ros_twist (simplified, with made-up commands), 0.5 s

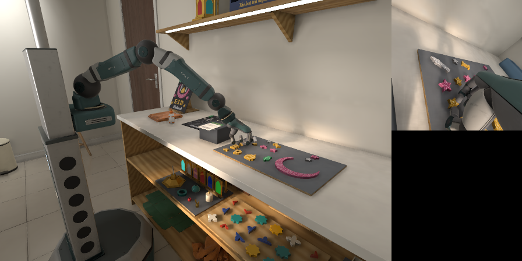R 528 -545 6, 3 2 -100, 59 -81 0, 4, tips 18 33 106, 18 59 108, 7 44 69. Base. Camera -195 -1080 379, 61 72 -32, 76 -65 -2

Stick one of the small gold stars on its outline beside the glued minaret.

twist: {linear: {x: 0.054, y: 0.050, z: 0.142}, angular: {x: -0.01, y: 0.02, z: 0.13}}
gripper: {position: 0.001}
thumb: {thumb_x: 0.000, thumb_y: 0.000, thumb_z: 0.000}
index: {index_x: 0.000, index_y: 0.000, index_z: 0.000}
middle: {middle_x: 0.000, middle_y: 0.000, middle_z: 0.000}
cmd_vel: {linear: {x: 0.000, y: 0.000}, angular: {z: 0.000}}
